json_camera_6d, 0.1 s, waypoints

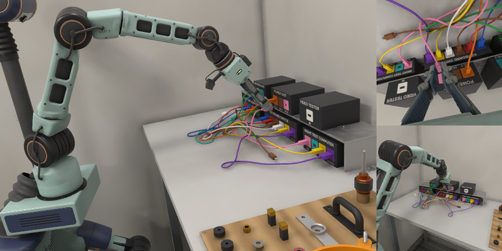R 237 -68 1087, 68 64 36, -24 -28 93, 11. Base. Camera 444, -14 -94 -32
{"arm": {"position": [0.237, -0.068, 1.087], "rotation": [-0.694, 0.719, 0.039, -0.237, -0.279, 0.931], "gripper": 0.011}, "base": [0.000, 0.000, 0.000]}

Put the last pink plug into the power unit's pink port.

{"arm": {"position": [0.261, -0.073, 1.091], "rotation": [-0.698, 0.715, 0.042, -0.235, -0.283, 0.930], "gripper": 0.000}, "base": [0.000, -0.001, 0.000]}
